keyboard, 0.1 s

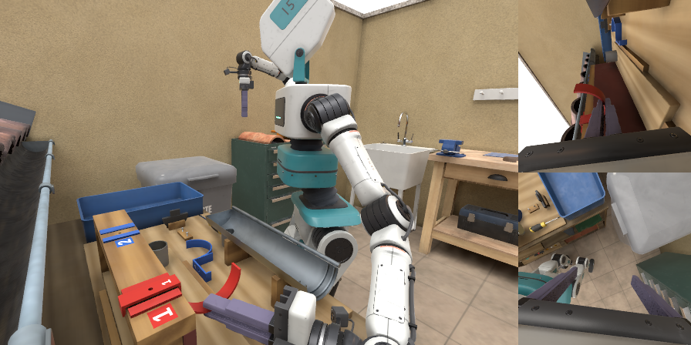R -73 16 1284, 0 100 0, -9 0 100, 128. L -73 319 357, -91 1 42, 1 100 0, 5. Base. Camera 438, 0 24 97, 100 -1 0

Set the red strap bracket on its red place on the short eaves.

L> f2 x5
